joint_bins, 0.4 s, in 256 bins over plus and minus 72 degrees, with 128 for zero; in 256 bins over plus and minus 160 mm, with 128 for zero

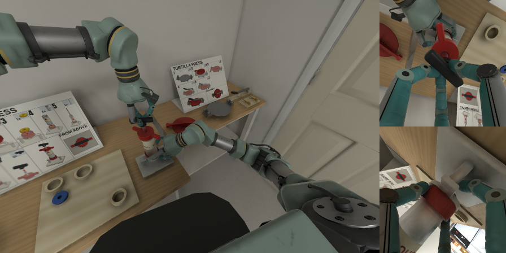R joints 40 33 -50 112 -137 68 33, 502 -11 53, 32 72 -62, -92 8 -38, 61, tips 0 -33 146, 31 18 147, -37 28 148. L joints 118 9 -109 82 -90 98 -169, 505 0 257, -1 0 -100, -91 42 1, 12, tips 0 19 145, 4 -11 141, -8 -8 142. Torso joints 342. Base. Camera 101 -30 573, 68 -25 -69, -35 -94 0

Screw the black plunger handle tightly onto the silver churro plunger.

128 128 128 128 128 128 128 148 128 111 130 127 128 128 117 135 129 128 128 128 128 128 128 128 0 128 128 128 128 128 128 128 128 128 128 128 128 128
